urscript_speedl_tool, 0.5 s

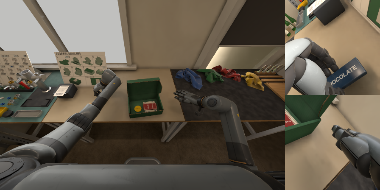R 282 556 346, -3 99 10, -42 -10 90, 28, tips 58 103 74, 33 143 97, 6 152 102, -22 144 97. L -331 614 496, 0 100 0, 99 0 13, 32, tips 17 -18 124, 25 -66 125, 6 -67 125, -14 -66 121. Base. Head 0 52. Camera 1468, 0 79 61, 100 0 0

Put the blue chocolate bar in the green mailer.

speedl(in_tool([0.000, 0.000, 0.000, 0.00, 0.00, 0.00]), a=5) # right
rq_move(180) # right
set_thumb([0.000, 0.000, 0.000]) # right
set_index([0.000, 0.000, 0.000]) # right
set_middle([0.000, 0.000, 0.000]) # right
set_ring([0.000, 0.000, 0.000]) # right
speedl(in_tool([-0.142, 0.025, -0.073, 0.00, 0.00, 0.98]), a=5) # left
rq_move(210) # left
set_thumb([0.000, 0.000, 0.000]) # left
set_index([0.000, 0.000, 0.000]) # left
set_middle([0.000, 0.000, 0.000]) # left
set_ring([0.000, 0.000, 0.000]) # left
set_base([0.000, 0.000, 0.000])
set_head([0.00, 0.00])
